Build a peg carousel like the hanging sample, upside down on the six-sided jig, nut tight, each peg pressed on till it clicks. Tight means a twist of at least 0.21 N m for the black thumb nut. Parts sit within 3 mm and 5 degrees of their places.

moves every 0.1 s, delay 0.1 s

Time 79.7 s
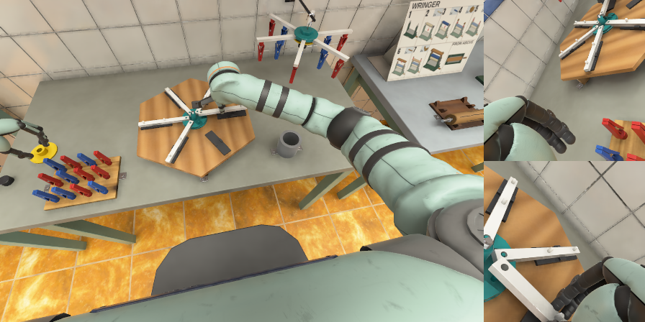C562 R486620363501600501483500599010t513528604i517549606m504550605e560583314 L377602312500600499459499409026t513480605i518442606m503441606e367565220

hold
hold
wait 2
R502499499
hold
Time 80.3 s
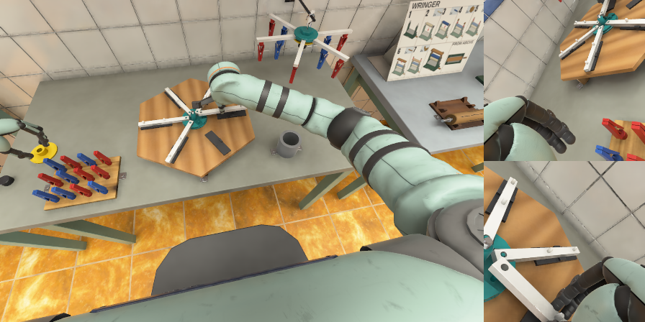C562 R486620363501600501483499599010t513528604i517549606m504550605e560584314 L377602312500600499459499409026t513480605i518442606m503441606e367565220

hold
hold
R501499500499500500500
R501501500
R501503500
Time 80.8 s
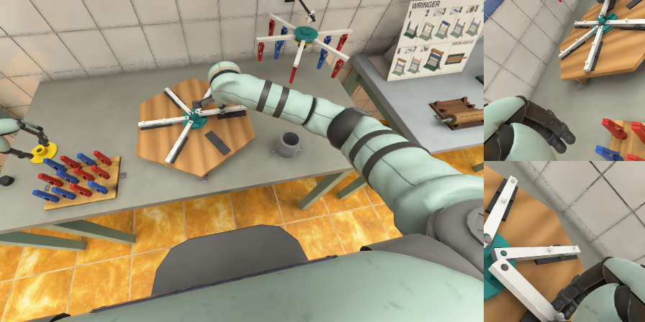C562 R486621364501600500483500599010t513528604i517549606m504550605e560584314 L377602312500600499459499409026t513480605i518442606m503441606e367565220

R501504499500500501500
R501506499
R501506499
R501503499
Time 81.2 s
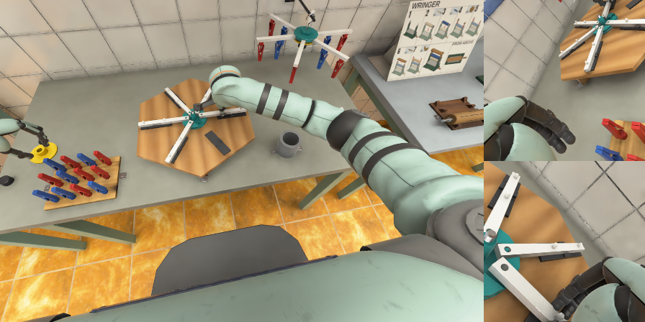C562 R486624364500600500483500599010t513528604i517549606m504550605e560585314 L377602312500600499459499409026t513480605i518442606m503441606e367565220

hold
hold
hold
R501500499t500506499i500496499m500499500
Rt499500500i500499500m500499500
